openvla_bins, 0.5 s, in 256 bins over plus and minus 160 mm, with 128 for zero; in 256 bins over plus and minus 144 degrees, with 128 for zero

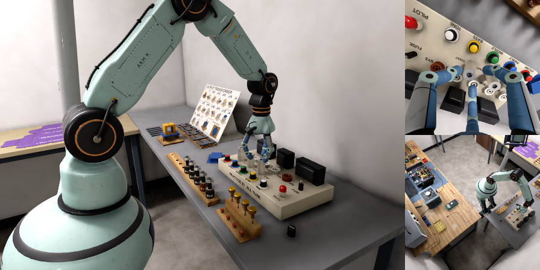R 203 73 862, 4 95 31, -39 -27 88, 45, tips 0 -31 147, 26 15 147, -26 15 147. Base. Camera 493, -5 -94 -33

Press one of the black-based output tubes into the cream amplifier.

51 109 152 127 111 122 82 128 128 128 128 128 128 128 128 128 128 128 128
